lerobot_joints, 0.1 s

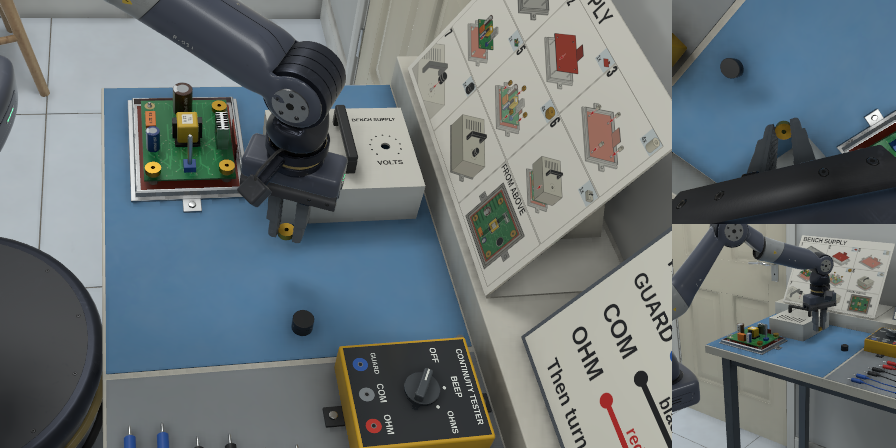R joints 14 49 58 0 72 -98, 613 -137 70, 1 0 -100, -99 11 -1, 19. Torso joints 460. Base. Camera 654 -847 886, 1 67 -74, 98 12 13
{"j1.pos": 14.1, "j2.pos": 49.1, "j3.pos": 58.5, "j4.pos": 0.3, "j5.pos": 72.0, "j6.pos": -97.5, "grip.pos": 17, "t1.pos": 460.2, "forward.pos": 0.0, "left.pos": 0.0, "turn_left.pos": 0.0}

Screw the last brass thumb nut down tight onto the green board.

{"j1.pos": 11.8, "j2.pos": 41.7, "j3.pos": 66.2, "j4.pos": 0.3, "j5.pos": 71.8, "j6.pos": -108.8, "grip.pos": 0, "t1.pos": 460.2, "forward.pos": 0.0, "left.pos": 0.0, "turn_left.pos": 0.0}
